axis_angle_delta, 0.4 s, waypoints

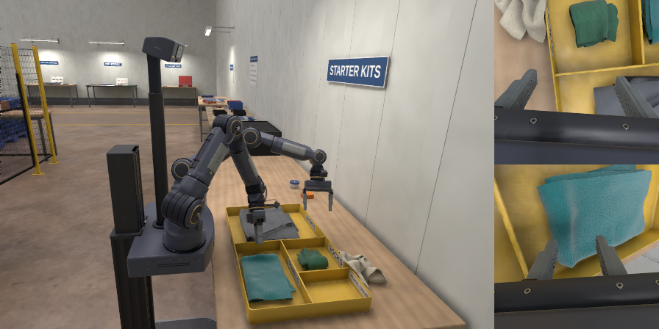R 359 -92 915, 0 -54 -84, 0 -84 54, 48. L 631 -17 1014, -7 -42 -91, -98 18 0, 98. Base. Camera 121 -1178 1594, 16 94 -30, 99 -16 2

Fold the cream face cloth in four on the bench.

right position: 0.0 1.5 2.9; rotation: -0.96 -0.03 -0.28 0.1
left position: 0.0 0.0 0.0
